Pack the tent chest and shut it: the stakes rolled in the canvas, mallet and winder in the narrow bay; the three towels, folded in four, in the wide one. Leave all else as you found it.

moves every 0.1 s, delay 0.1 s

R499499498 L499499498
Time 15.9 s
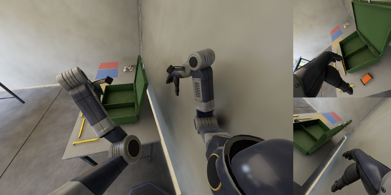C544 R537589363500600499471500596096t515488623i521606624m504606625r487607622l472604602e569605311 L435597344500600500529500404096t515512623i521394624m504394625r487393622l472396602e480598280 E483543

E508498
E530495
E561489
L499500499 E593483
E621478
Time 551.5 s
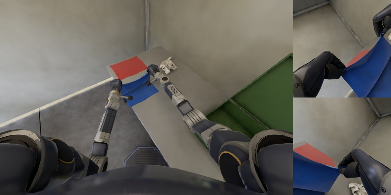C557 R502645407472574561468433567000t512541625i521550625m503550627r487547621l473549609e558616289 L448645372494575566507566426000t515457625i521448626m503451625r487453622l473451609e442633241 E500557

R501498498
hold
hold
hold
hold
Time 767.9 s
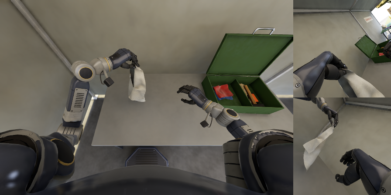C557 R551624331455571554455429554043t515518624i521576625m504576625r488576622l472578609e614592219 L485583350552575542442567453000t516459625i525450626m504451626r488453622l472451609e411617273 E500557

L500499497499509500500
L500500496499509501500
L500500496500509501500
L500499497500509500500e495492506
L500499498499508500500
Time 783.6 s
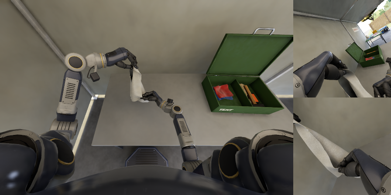C557 R493640339401517499498492600000t514541625i522549625m504550626r488547622l472548610e552633237 L483581346560576526434565462000t515459625i525450626m504451626r488453622l472451609e407612275 E500557

R513490508505497490500 L494495494498494499500
R513490509505497489500 L495496494497494498500
R514489509506498489500 L495497494497494498500
R513490508506498490500 L496499494497494498500
R512490507506498490500 L495499494497494498500
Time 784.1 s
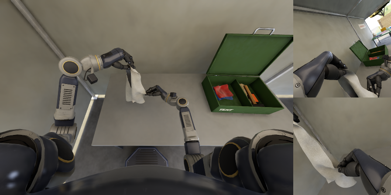C557 R500636345407536498491483598000t513541625i522549625m504550626r488547622l472548610e555633243 L480580343559575529441565451000t515459625i525450626m504451626r488453622l472451609e407614271 E500557

R511489507506499490500 L496499494498495498500
R511488507506499491500 L496499494498495498500
R511488507506499491500 L495500495498494498500
R511487508506499491500 L496500495498494498500
R511487508506499491500 L496500494498494498500
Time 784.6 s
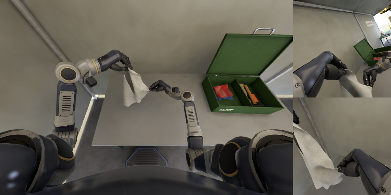C557 R506630349415552501485474596000t513542625i522549625m504550626r488547622l472548610e559632250 L478580341559574532450565443000t515458625i525450626m504451626r488453622l472451609e408617267 E500557

R511487507506499491500 L496500494498494498500
R511486507507500491500 L497501494498494498500
R510486506507500491500 L497501495498494498500e503505491
R510486506507500491500 L497501495498494497500e503505491
R509486506507500491500 L498501494498494497500
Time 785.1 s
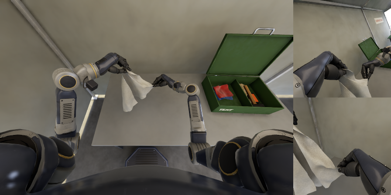C557 R513623354425566508479466592000t513542625i522549625m504550626r488547622l472548610e562631256 L475581339558573536460565435000t515458625i525450626m504451626r488453622l472451609e411621261 E500557

R509486506507500491500 L498502495498494497500
R509484506508500491500 L499502495499494497500
R509484506508501491500 L499503495499494497500
R508484506507501492500 L499504495499494497500
R508484505507501492500e510495510 L499504495499494497500
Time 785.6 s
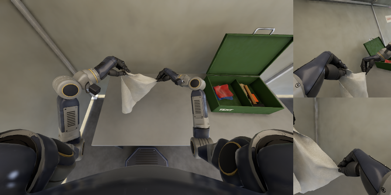C557 R517616358436575517474458587000t513542625i522549625m504550626r488547622l472548610e565629260 L474582337558571541471565430000t515458625i525450626m504451626r488453622l472451609e415624257 E500557

R508484505508501492500 L499504495499494497500
R508483505508502492500 L499505495499494497500
R506483505508502493500 L499505496499493497500
R505482505509502493500 L500505497499493497500
R505482504509502492500 L501506497499494497500
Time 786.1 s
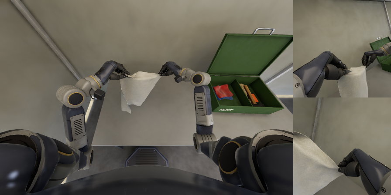C557 R522607363449580532470449580000t513542625i522549625m504550626r488547622l472548610e569627266 L474585336557567547485565425000t515458625i525450626m504451626r488453622l472451609e428630248 E500557

R505482503509502492500 L502506497499494497500
R505481504509503493500 L502507497499493496500
R505480504509503493500 L503507497500493496500
R505480503509503493500 L504507497500493497500
R504483503509503494500 L503507497500493497500
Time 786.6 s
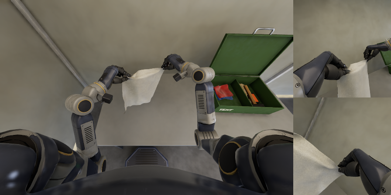C557 R525597366462580547466441573000t513542625i522549625m504550626r488547622l472548610e570625270 L475589335555564553499564423000t515458625i525450626m504451626r488453622l472451609e445633238 E500557

R503484503508503495500 L503506497500494497500
R502487502506502496500 L502505497500496497500
R501490501505502497500 L502504498500497498500
R500494500
hold
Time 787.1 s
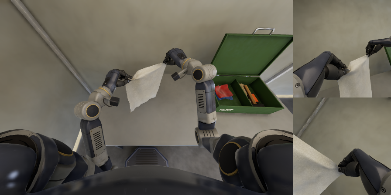C557 R526591368470577557464436568000t513542625i522549625m504550626r488547622l472548610e570624272 L476591335554562558508564424000t515458625i525450626m504451626r488453622l472451609e457631231 E500557

hold
L499500498
hold
hold
hold
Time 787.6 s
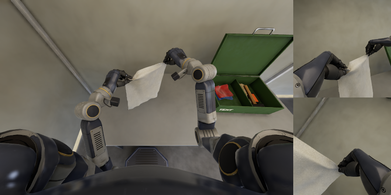C557 R526591368470577557464436568000t513542625i522549625m504550626r488547622l472548610e571624272 L476591335554562557508564424000t515458625i525450626m504451626r488453622l472451609e457631230 E500557

hold
hold
hold
hold
hold
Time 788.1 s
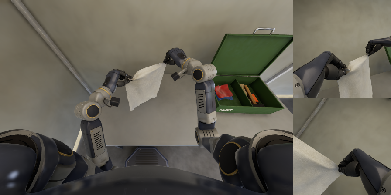C557 R526591368470577557464436568000t513542625i522549625m504550626r488547622l472548610e571624272 L476591335554562557508564424000t515458625i525450626m504451626r488453622l472451609e457631231 E500557

hold
hold
hold
hold
hold
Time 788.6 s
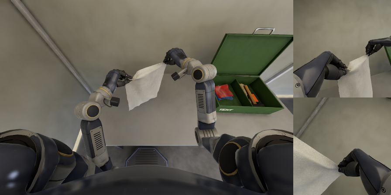C557 R526591368470577557464436568000t513542625i522549625m504550626r488547622l472548610e571624272 L476591335554562557508564424000t515458625i525450626m504451626r488453622l472451609e457631231 E500557

hold
hold
hold
hold
hold
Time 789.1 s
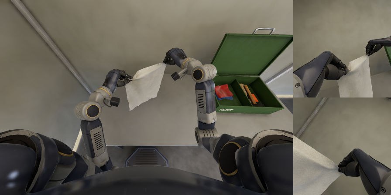C557 R526591368470577557464436568000t513542625i522549625m504550626r488547622l472548610e571624272 L476591335554562557508564424000t515458625i525450626m504451626r488453622l472451609e457631231 E500557

hold
hold
B499497503
B496492511
B492484520
R503499497 B489476530
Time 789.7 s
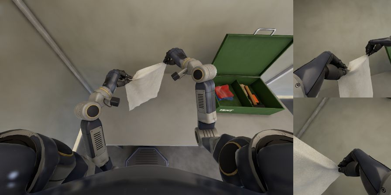C557 R527591368470577557464436568000t513542625i522549625m504550626r488547622l472548610e572624271 L477592334554562557508564424000t515458625i525450626m504451626r488453622l472451609e460631229 E500557

B486469539
B484462547
B482456555
B480451562
B478446568
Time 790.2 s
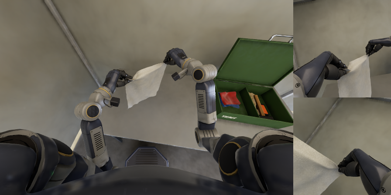C557 R527591368470577557464436568000t513542625i522549625m504550626r488547622l472548610e571624272 L477591335554562557508564424000t516458625i525450626m504451626r488453622l472451609e458631231 E500557

B476442572
B475439576
B475437579
B475435580
B474435580
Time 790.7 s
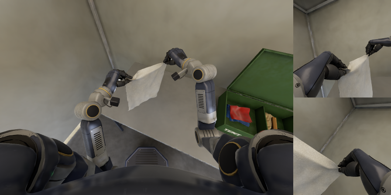C557 R527591368470577557464436568000t513542625i522548625m504551626r488547622l472548610e571624272 L476591335554562558508564424000t516458625i525450626m504451626r488453622l472451609e458631231 E500557

B475437579
B476439577
B477441573
B477445569
B479450563
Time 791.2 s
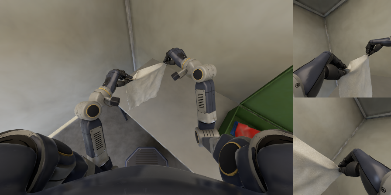C557 R526591368470577557464436568000t512542625i522548625m504551626r488547622l472548610e572624273 L476591335554562558508564424000t516458625i525450626m504451626r488453622l472451609e460631229 E500557

B481455556
B483461549
B486468541
B489475532
B492483522
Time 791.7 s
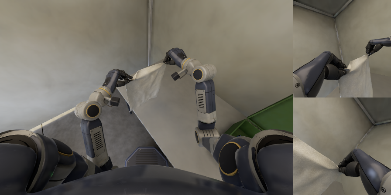C557 R526591368470576557464436568000t512542625i522548625m504551626r488547622l472548610e570624273 L476591335553562558508564424000t516458625i525450626m504451626r488453622l472451609e457631230 E500557

B495490513
hold
hold
hold
hold
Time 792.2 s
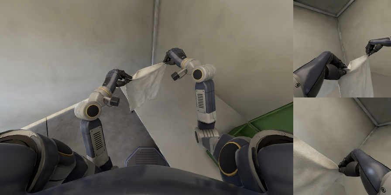C557 R526591368470577557464436568000t512542625i522548625m504551626r488547622l472548610e571624272 L476591335553562557508564424000t516458625i525450626m504451626r488453622l472451609e457631231 E500557

hold
hold
hold
hold
hold
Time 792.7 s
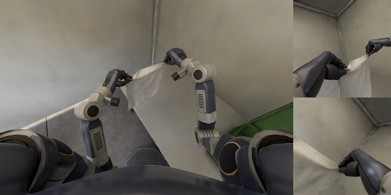C557 R526591368470577557464436568000t512542625i522548625m504551626r488547622l472548610e570624272 L476591335554562557508564424000t516458625i525450626m504451626r488453622l472451609e457631231 E500557

hold
hold
hold
hold
hold
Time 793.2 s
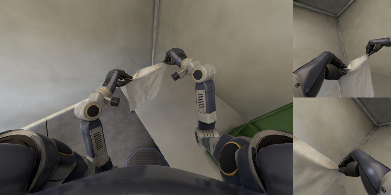C557 R527591368470577557464436568000t512542625i522548625m504551626r488547622l472548610e571624271 L476591335554562557508564424000t516458625i525450626m504451626r488453622l472451609e457631231 E500557

hold
hold
hold
hold
hold
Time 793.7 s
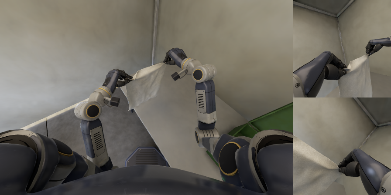C557 R527591368470577557464436568000t512542625i522548625m504551626r488547622l472548610e571624271 L476591335554562557508564424000t516458625i525450626m504451626r488453622l472451609e457631230 E500557

hold
hold
hold
hold
hold
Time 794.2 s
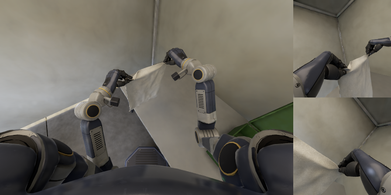C557 R527591368470577557464436568000t512542625i522548625m504551626r488547622l472548610e571624271 L476591335554562557508564424000t516458625i525450626m504451626r488453622l472451609e457631231 E500557

hold
hold
R499501499 L499501499
R499507499e500507501 L499507499e499508501
R500515499e500516501 L500515498e498517501
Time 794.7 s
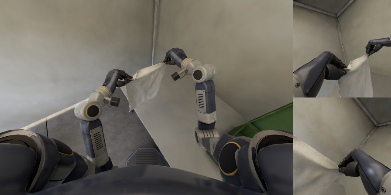C557 R526591368470577557464436568000t512542625i522548625m504551626r488547622l472548610e570625271 L476592335553562557508564424000t516458625i525450626m504451626r488453622l472451609e458632230 E500557

R500521499e500521500 L500522498e501521499
R500523499e500522499 L499523499e504520498
R500521498e500521499 L500521499e501520500
R500514498e501518503 L500515498e492521504
R500506499e501509504 Le492513504
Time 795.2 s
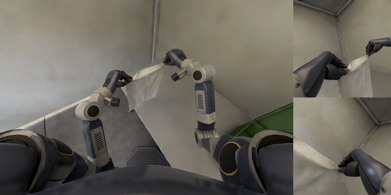C557 R526592368470577557464436568000t512542625i522548625m504551626r488547622l472548610e570625271 L476592335554562557508564424000t516458625i525450626m504451626r488453622l472451609e458632230 E500557

R499500499
hold
hold
hold
R500500499
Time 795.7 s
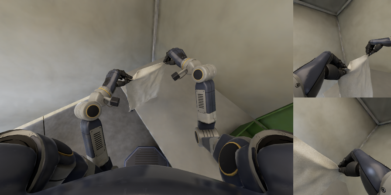C557 R526591368470577557464436568000t512542625i522548625m504551626r488547622l472548610e570624272 L476591335554562557508564424000t516458625i525450626m504451626r488453622l472451609e457631231 E500557

hold
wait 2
R500500499 L499501499
L499503500
R501501500500501500500 L500504500
R501502501 L500505501500501500500
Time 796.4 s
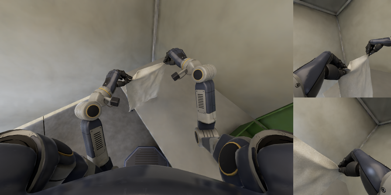C557 R526591368470577557464436568000t512542625i522548625m504551626r488547622l472548610e570624271 L476592335553562557508564424000t516458625i525450626m504451626r488453622l472451609e458631230 E500557

R500502501 L499506501
R499502501 L498507502
R499503501501501500500 L498507502
R499504501 L497508502
R498504502 L496509503500501500500
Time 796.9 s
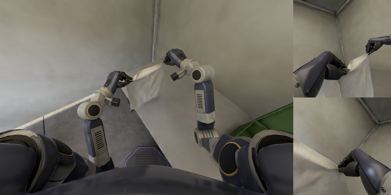C557 R527593369471576558466435568000t512542625i522548625m504551626r488547622l472548610e569625270 L476596337554562557507564424000t516458625i525450626m504451626r488453622l472451609e460630229 E500557

R497506504500500499500 L495509505
R495509507499500499500 L494510508499500500500
R493510510 L492511510
R491512512499500500500 L491513511499500500500
R490513513499500499500 L490514512499500500500
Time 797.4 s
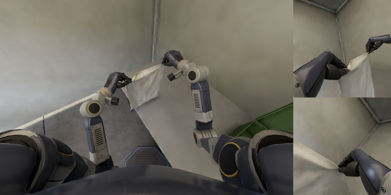C557 R524598373471577557465436569000t512542625i522548625m504551627r488547622l472548610e569625272 L473602341555563556506563423000t516458625i525450626m504451626r488453622l472451609e457631231 E500557

R490514514499500499500 L490513514499500500500
R490514514 L490513514499499500500
R491514514 L490514513499499500500
R491514513500500499500 L490514512499500500500
R491514513499500499500 L490514513
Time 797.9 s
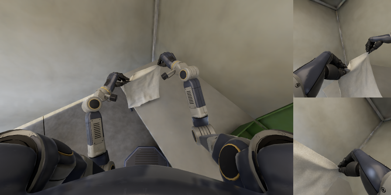C557 R519605381472578555465438570000t512542625i522548625m504551627r488547622l472548610e568624274 L468609348554564555507562422000t516458625i525450626m504451626r488453622l472451609e452632234 E500557

R491515514 L490515514
R490516515 L490516514499500500500
R490516515 L489517514
R490516515500500500500 L489517515
R489517516 L489517516
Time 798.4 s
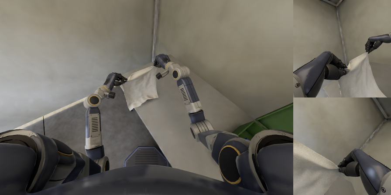C557 R513615390472579554464439571000t512542625i522548625m504551627r488547622l472548610e565621279 L462619358555564553506560421000t516458625i525450626m504451626r488453622l472451609e443633240 E500557

R489517516 L489518516
R489518516500500500500 L489518516499499500500
R489518516 L489518516
R490517516500501499500 L489517515e479496512
R490516515 L489517515e479496512
